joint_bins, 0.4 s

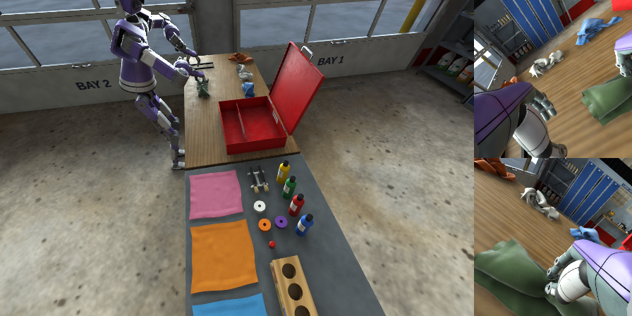R joints 67 27 -96 119 9 -91 96, 378 -9 900, 10 0 -100, 100 0 10, 0, tips 17 43 123, 24 55 126, 5 53 124, -12 51 119. L joints 72 69 -92 143 22 -74 85, 338 190 968, 1 0 -100, -100 0 -1, 50, tips 15 -14 124, 21 -79 125, 4 -79 125, -12 -80 121. Torso joints 519. Base. Camera 408 -1524 1734, 10 64 -76, 98 -18 -2

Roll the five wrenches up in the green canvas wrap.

125 128 123 132 115 122 132 0 128 128 128 128 128 128 128 128 128 128 128 128 128 128 128 128 128 128 128 133 128 128 128 128 128 128 128 128 128 128 128 128 128 128 128 128
